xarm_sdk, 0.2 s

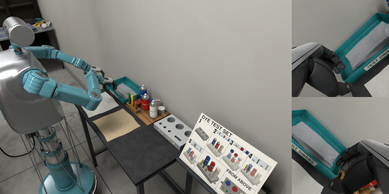R 518 -28 138, 13 0 -99, 99 -2 13, 35, tips 15 22 124, 21 72 125, 4 72 125. L 529 177 139, 13 0 -99, -99 2 -13, 34, tips 15 -23 124, 21 -71 125, 4 -71 125. Base. Camera -68 -1323 1038, 47 67 -57, 80 -60 -4
right.set_servo_cartesian([518.1, -28.2, 138.2, 172.5, 0.0, 89.0])
right.set_gripper_position(311)
right.move_thumb(15.1, 21.9, 124.3)
right.move_index(21.4, 71.7, 125.0)
right.move_middle(4.2, 72.2, 124.7)
left.set_servo_cartesian([528.6, 176.8, 138.5, -172.4, -0.1, -91.2])
left.set_gripper_position(298)
left.move_thumb(14.8, -22.7, 124.3)
left.move_index(21.3, -71.4, 125.1)
left.move_middle(3.9, -71.4, 125.5)
base.move(0.0, 0.0, 0.0)

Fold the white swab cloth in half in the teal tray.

right.set_servo_cartesian([502.6, -29.0, 131.6, 173.2, 0.1, 88.5])
right.set_gripper_position(449)
right.move_thumb(15.2, 14.1, 124.2)
right.move_index(21.4, 79.8, 125.0)
right.move_middle(4.2, 79.8, 125.3)
left.set_servo_cartesian([512.5, 176.7, 132.0, -173.1, -0.1, -91.3])
left.set_gripper_position(454)
left.move_thumb(14.9, -13.7, 124.2)
left.move_index(21.2, -80.0, 125.0)
left.move_middle(3.9, -80.1, 125.5)
